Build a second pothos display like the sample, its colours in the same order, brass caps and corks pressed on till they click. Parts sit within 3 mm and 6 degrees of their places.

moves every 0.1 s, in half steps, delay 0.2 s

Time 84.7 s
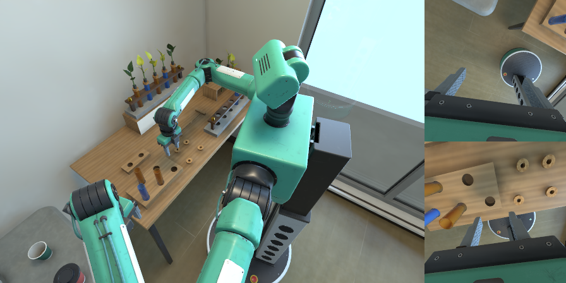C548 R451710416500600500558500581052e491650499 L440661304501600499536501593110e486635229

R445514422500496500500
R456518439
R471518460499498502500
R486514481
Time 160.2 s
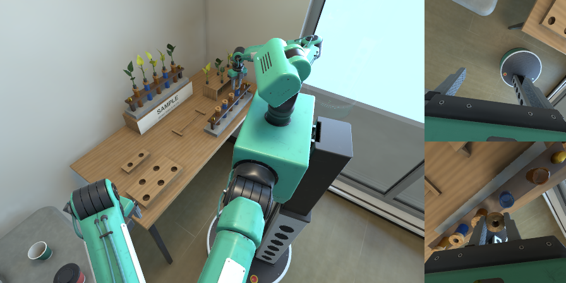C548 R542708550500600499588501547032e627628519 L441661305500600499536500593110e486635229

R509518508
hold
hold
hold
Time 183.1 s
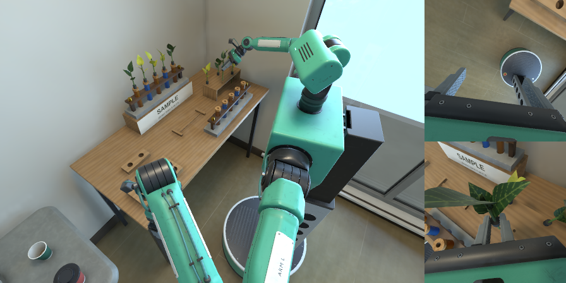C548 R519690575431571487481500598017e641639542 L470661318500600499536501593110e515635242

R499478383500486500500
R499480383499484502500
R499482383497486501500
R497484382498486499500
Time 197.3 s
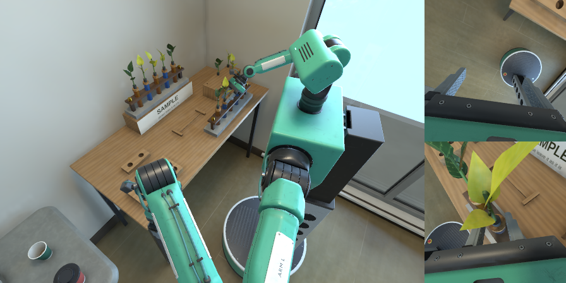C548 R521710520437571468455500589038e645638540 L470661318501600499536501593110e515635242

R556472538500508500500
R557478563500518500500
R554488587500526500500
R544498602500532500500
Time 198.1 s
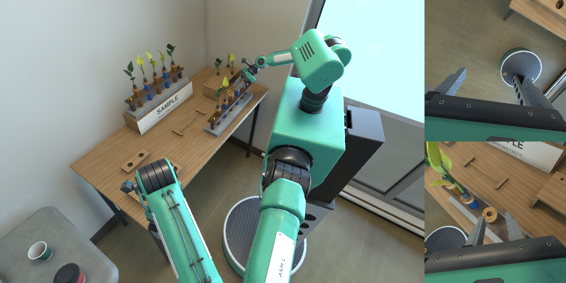C548 R539705548431571486481500598038e661636529 L470661318500600499536501593110e515635242

R525514609500536500500
R524516611500536500500
R521518611502538501500
R520520610502538501500
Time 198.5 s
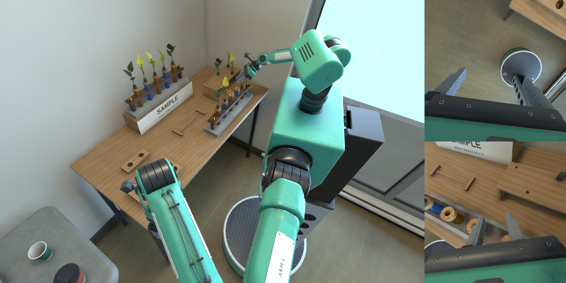C548 R544708572430571505507501600038e660636530 L470661318500600499536501593110e515635242

R518520609500536500500
R515524610500536500500
R510528606501536498500
R503530595501532498500
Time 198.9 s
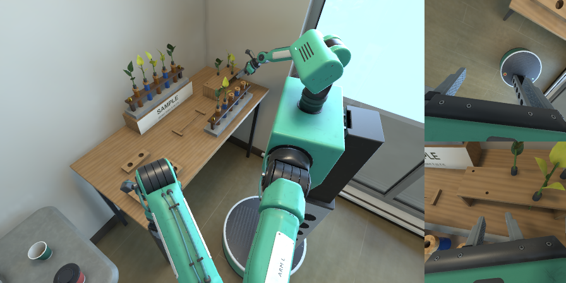C548 R547713596433571523533501594038e653636535 L470661318500600499536501593110e515635242

R495530578503526499500
R491526554502518501500
R489520531502512501500
R494510513
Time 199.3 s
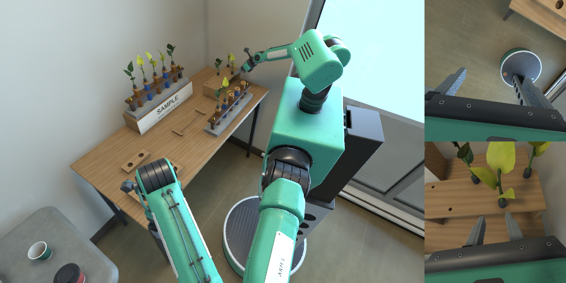C548 R547719615440571537552500585038e643638541 L470661318500600499536501593110e515635242

hold
hold
hold
hold
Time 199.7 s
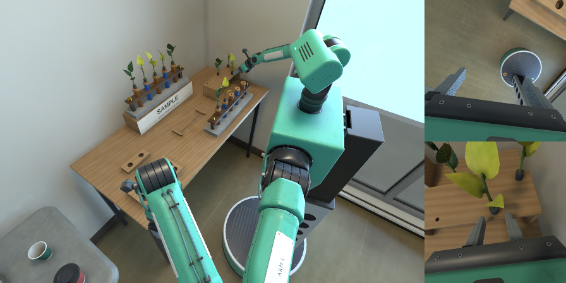C548 R546722617441571539555500583038e640638542 L470661318500600499536501593110e515635242

hold
R499496497
hold
hold
R501498498
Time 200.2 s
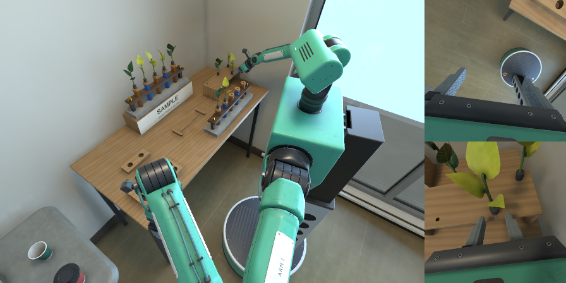C548 R545721617441571539555500584038e640638542 L470661318500600499536501593110e515635242

R493500503
R485504509
R478508512
R479510515
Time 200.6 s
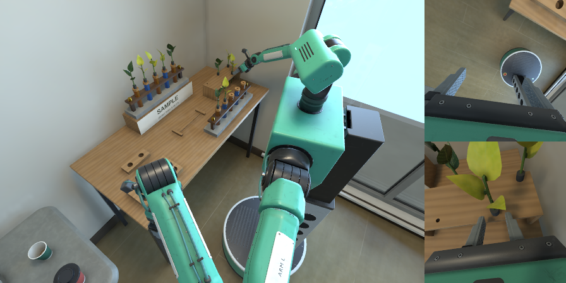C548 R544722618441571539555500584038e639639543 L470661318500600499536501593110e515635242

R482508512
R488504507500502500462
R494500501
R499498502500500500500
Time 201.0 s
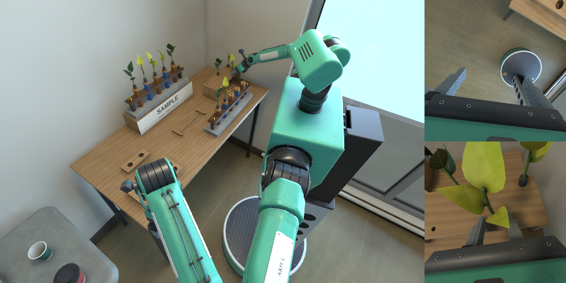C548 R540724621441571539555500583035e634641545 L470661318501600499536501593110e515635242

hold
hold
hold
hold
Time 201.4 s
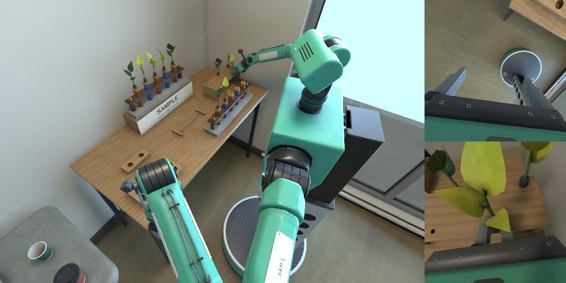C548 R539724621441571539555500583017e633641545 L470661318500600499536501593110e515635242

hold
R501480498
R502460497
R504442498
R502434497
R501430498
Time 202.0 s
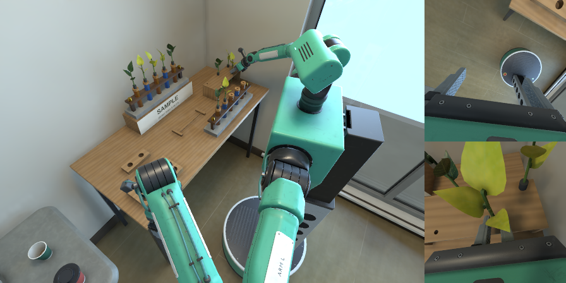C548 R539720621441571539555500583017e636640544 L470661318501600499536501593110e515635242

R502430497
R499428490500496500500
R500428478500492500500e526498488
R499434450500484500500e535498482
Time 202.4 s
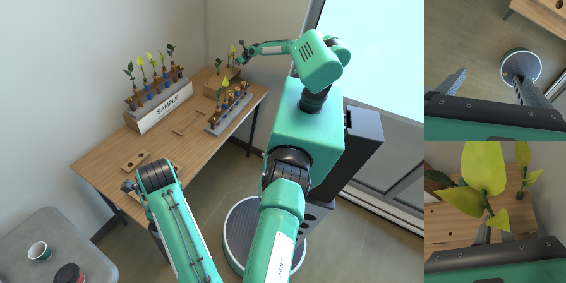C548 R539705621441571539555500583017e641638542 L470661318500600499536501593110e515635242

R500444419500478500500e548496474
R499456397500476500500
R498466389499474502500
R495476385499472502500
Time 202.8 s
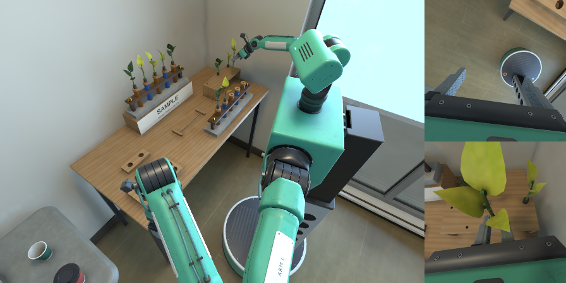C548 R539693609437571532545499589017e650637537 L470661318500600499536501593110e515635242

R496480384500472500500
R498486385500472500500
R499488383497472501500e533502474
R497488382497472501500e530504476
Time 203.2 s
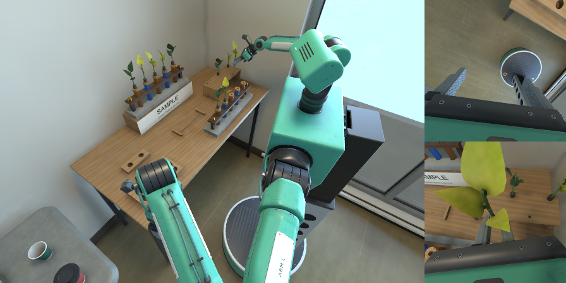C548 R539688586432571520527499596017e659635531 L470661318501600499536501593110e515635242

R497490382500472500500e527504477
R496492384500472500500
R495494385500472500500
R493496393500474500500
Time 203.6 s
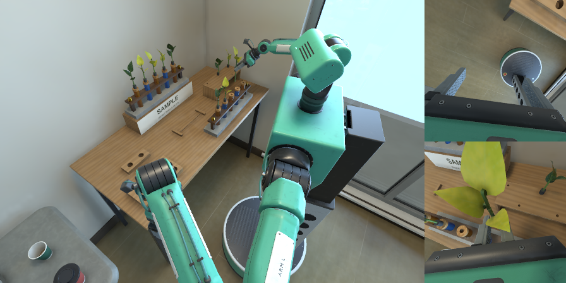C548 R539686562430571506508499600017e665635526 L470661318501600499536501593110e515635242

R493502407497478501500
R491506432497484501500
R491510459500490500500
R494506480
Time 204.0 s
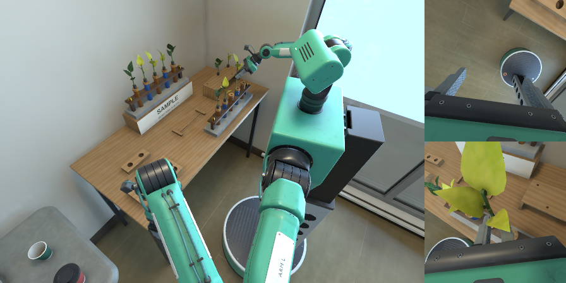C548 R538685541430571494491500600017e667635524 L470661318500600499536501593110e515635242

R498502492
hold
hold
hold
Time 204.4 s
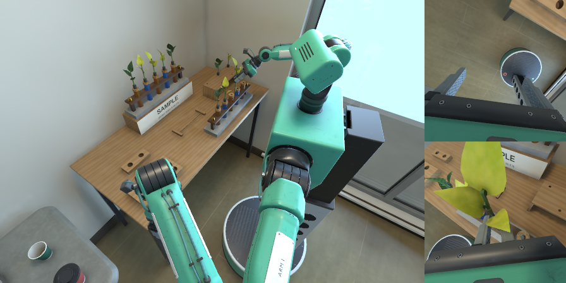C548 R536687537430571492488500599017e666634525 L470661318501600499536501593110e515635242

hold
hold
R503500502
hold
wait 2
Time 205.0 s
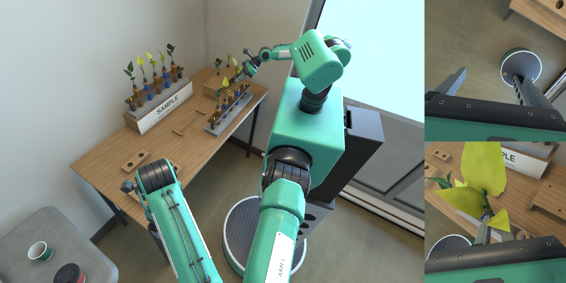C548 R537687537430571492488500599017e666634525 L470661318500600499536501593110e515635242

R494500498
R485502497
R482502498
R486502500
R488502500
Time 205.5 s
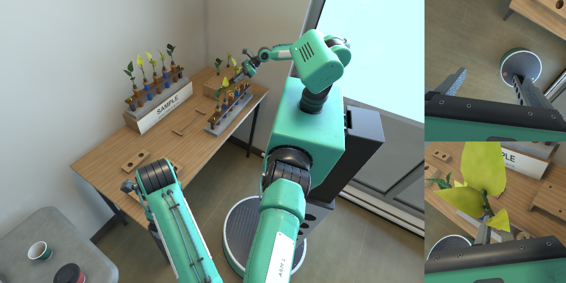C548 R534687537430571492488500599017e664634527 L470661318500600499536501593110e515635242

R493502500
R497508501
R500516500
R501524498
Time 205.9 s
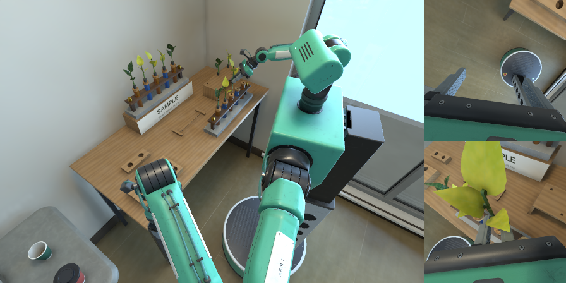C548 R532688537430571492488500599017e662634529 L470661318500600499536501593110e515635242

R501532498e497504505
R503544499e493504507
R503554499e489504510
R504556498
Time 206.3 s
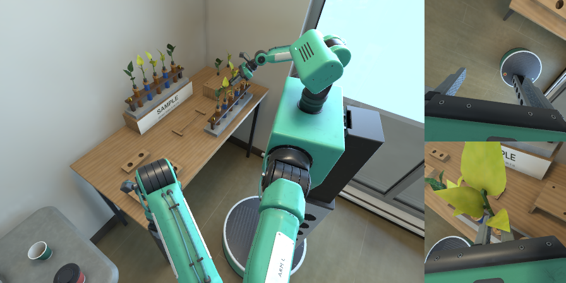C548 R532694537430571492488500599017e660635530 L470661318500600499536500593110e515635242

R503552499
R503540499
R503528499
R504518498
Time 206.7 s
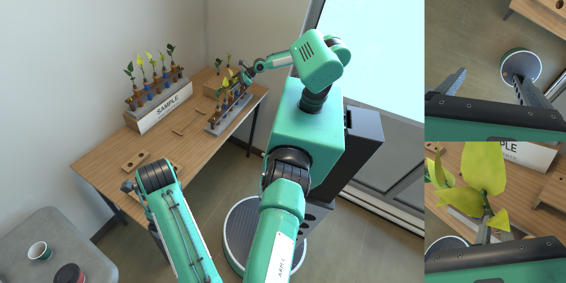C548 R532706537430571492488500599017e657635532 L470661318500600499536501593110e515635242

R501510498
hold
hold
hold
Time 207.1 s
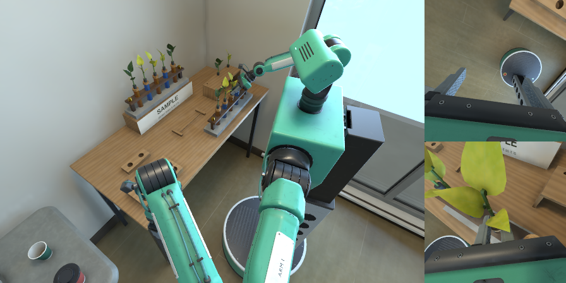C548 R532709537430571492488500599017e656635533 L470661318500600499536501593110e515635242

R503502499500500500521
hold
hold
hold
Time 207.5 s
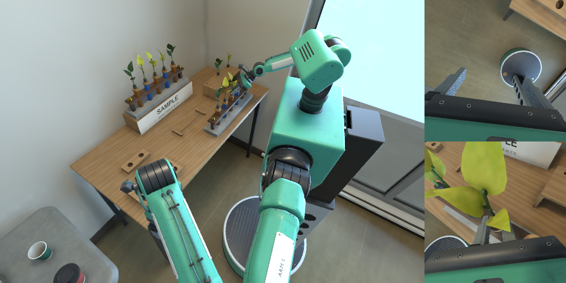C548 R532710537430571492488500599038e656635533 L470661318501600499536501593110e515635242

R504496500
R516488501
R534482503
R549476505500502500500
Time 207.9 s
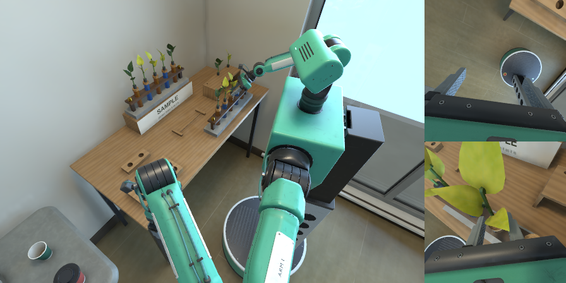C548 R533709537430571492488500599038e658635532 L470661318501600499536501593110e515635242

R555472514500506500500
R551478542500514500500
R541486574500522500500e525506476
R525496597499528502500e506506494
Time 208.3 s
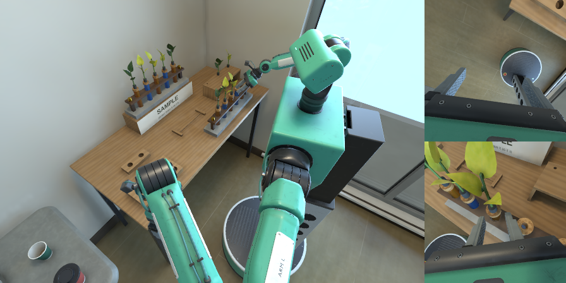C548 R543704542430571496493500600038e667633524 L470661318500600499536500593110e515635242

R516502608499532502500e489500510
R509508612500532500500e480496520
R504510612500532500500e467500529
R500510612500534500500e462500533
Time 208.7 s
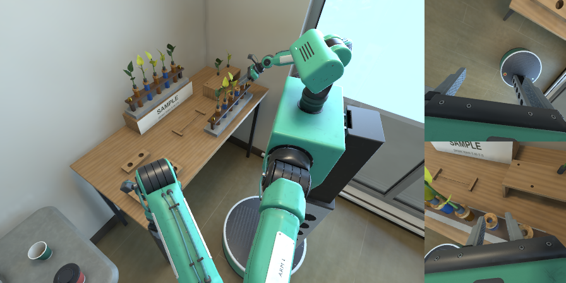C548 R546705564430571510515500599038e666633525 L470661318500600499536501593110e515635242

R498512610500534500500e458502535
R495512611501534498500e455506537
R495514611503534499500
R494514613502534501500
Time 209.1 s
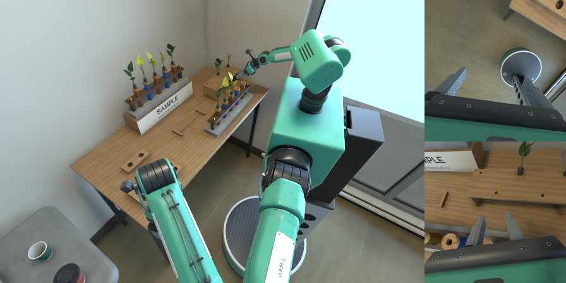C548 R545708587435571526538501593038e658634532 L470661318500600499536500593110e515635242

R495516611500534500500
R494518610500534500500
R492520609501534498500
R490522608503534499500
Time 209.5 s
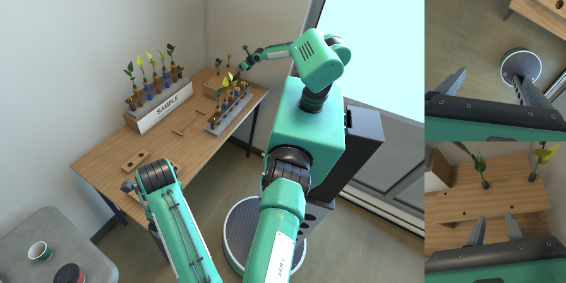C548 R543712611443571541559501581038e646637539 L470661318500600499536501593110e515635242

R489524602502532501500
R488526592500528500500
R487524580501522498500
R487522558503516499500
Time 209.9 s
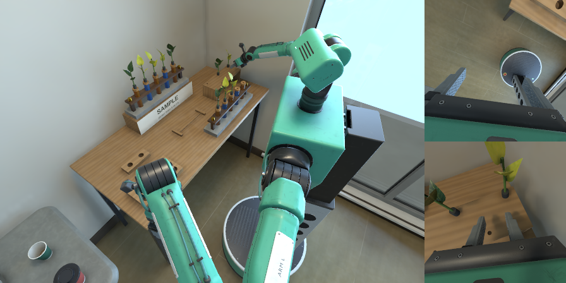C548 R540717633453571552575501566038e630641546 L470661318500600499536501593110e515635242

R490518534502510501500
R494510513500506500500
hold
hold
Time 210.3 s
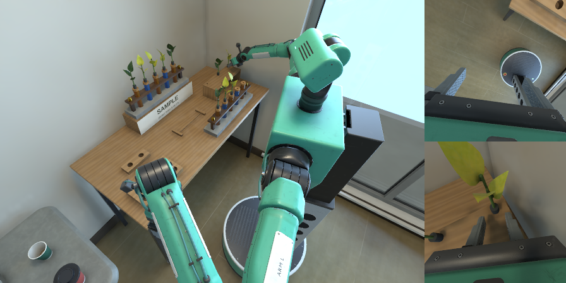C548 R538722642458571556580500560038e621645549 L470661318500600499536501593110e515635242

R501496498
hold
R500498500
R494500506
R490502512
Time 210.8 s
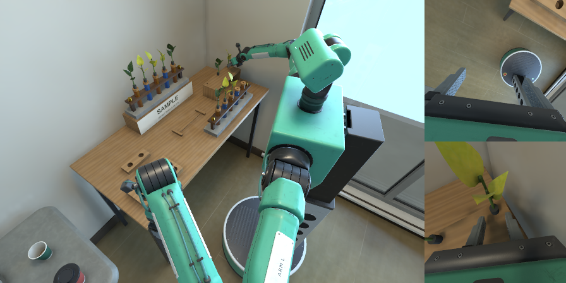C548 R538722642458571556580500559038e620645549 L470661318500600499536501593110e515635242

R485506519
R484510521
R486510517
R492506512502500501462
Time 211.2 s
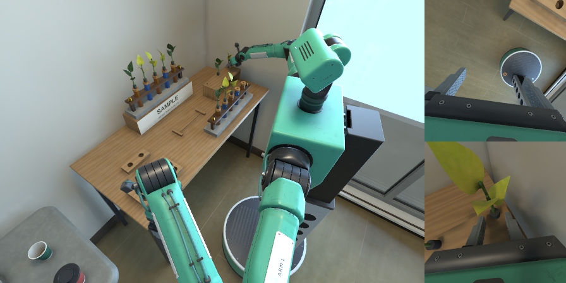C548 R535723645458571556580500560038e614647550 L470661318500600499536501593110e515635242

R496500507
R499498502
hold
hold
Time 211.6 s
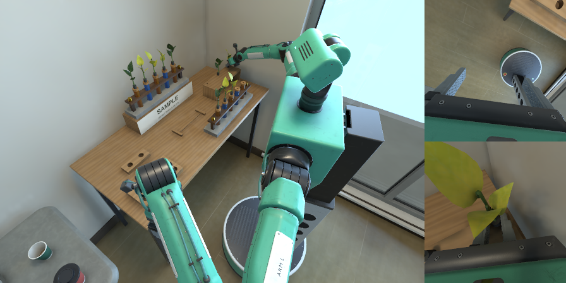C548 R533725648458571557580500560017e611649550 L470661318500600499536501593110e515635242

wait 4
R501496498
hold
hold
R502478497
R502458497
R502440497
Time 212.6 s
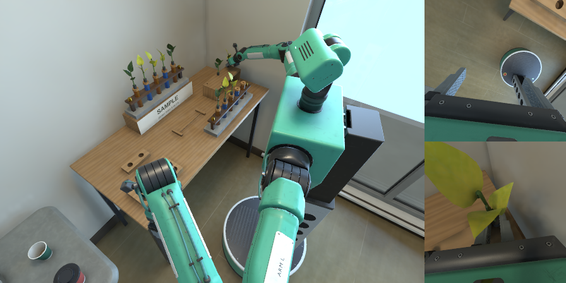C548 R533723648458571557580500560017e612648550 L470661318500600499536501593110e515635242

R500434496
R502430497
R500430496
R502430489500498500500
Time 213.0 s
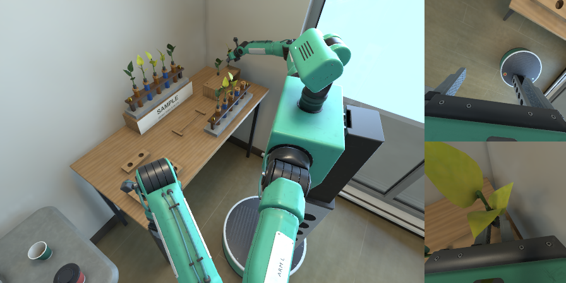C548 R533711647458571557580500560017e616645550 L470661318500600499536501593110e515635242

R504430479500494500500
R509436449500486500500
R513444420500480500500
R517458399500478500500e583488470
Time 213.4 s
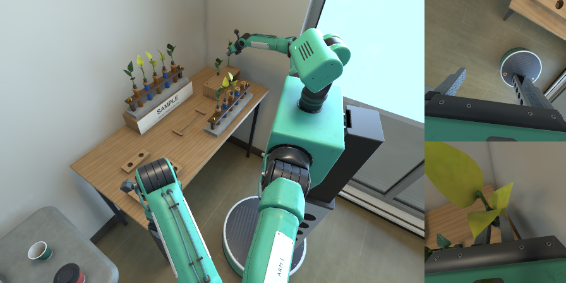C548 R534697643455571555577500563017e624641548 L470661318501600499536501593110e515635242

R517468392499476502500e584492469
R518476388497474501500e579494465
R516480387498474499500e573494464
R516486387500476500500
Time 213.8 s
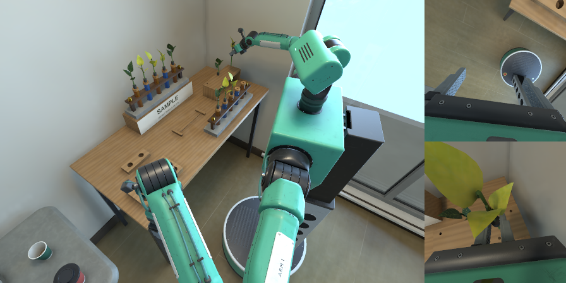C548 R538689621447571547566500575017e642639541 L470661318500600499536501593110e515635242

R519490386500476500500
R520490384498474499500
R517490385498474499500
R517492385499476502500e550500459
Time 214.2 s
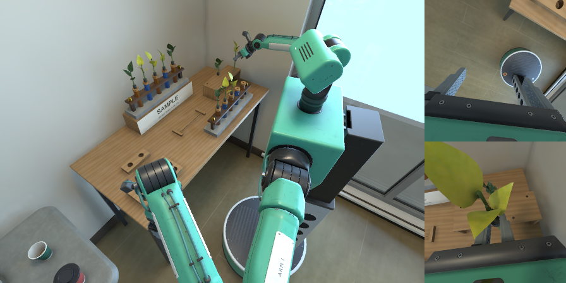C548 R542687598440571537552499585017e656637533 L470661318501600499536501593110e515635242

R517494385499476502500e553502455
R517494385499474502500e547502456
R516496387498474499500e540496459
R513500394498478499500e535496463
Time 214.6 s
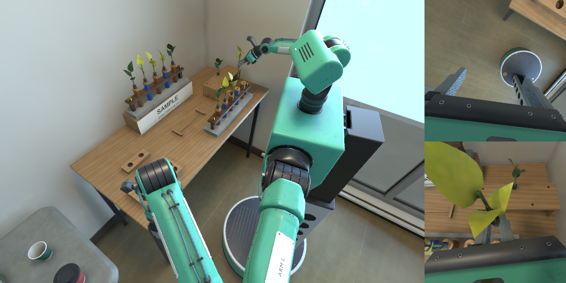C548 R546685574434570526537499593017e668637524 L470661318500600499536501593110e515635242

R510502407498484499500e527498470
R503506433500488500500
R498510456500490500500
R497508479
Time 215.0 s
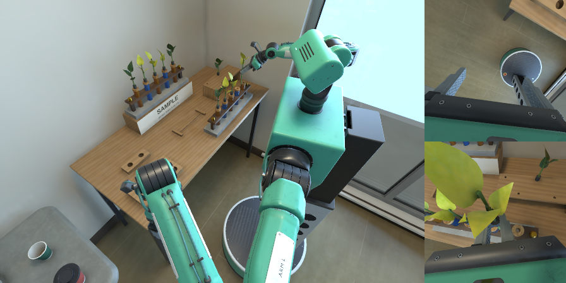C548 R548685556432571518525499597017e674636517 L470661318500600499536501593110e515635242

hold
hold
hold
hold
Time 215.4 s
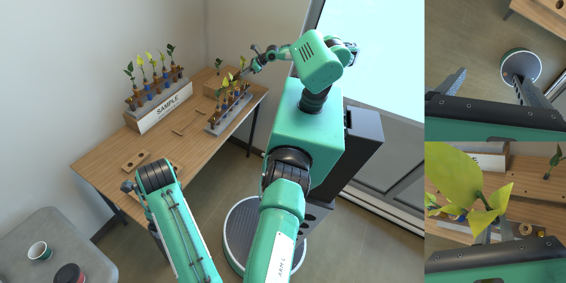C548 R547686553431571516523500597017e674636517 L470661318501600499536501593110e515635242

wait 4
R494500501
R484502502
R481504504
R483504504
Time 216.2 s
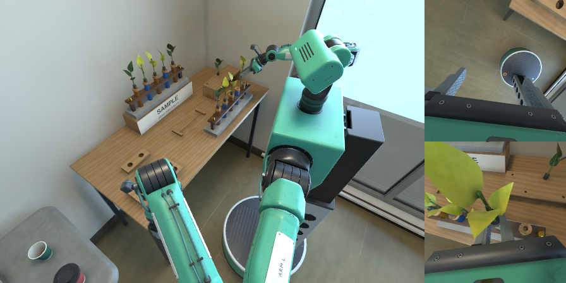C548 R546687553431571516523500597017e672636519 L470661318500600499536500593110e515635242

R489504502
R493504500
R498510499
R501516498
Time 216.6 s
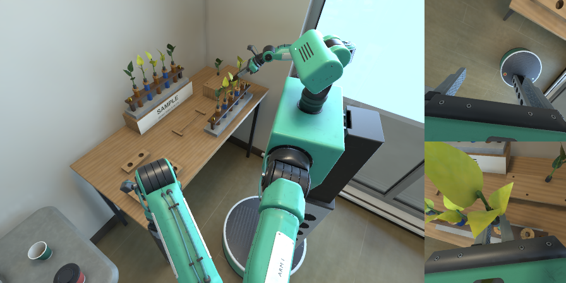C548 R543688554431571516523500597017e670636522 L470661318501600499536501593110e515635242

R503524499
R503530499
R503544499e493508507
R501554498
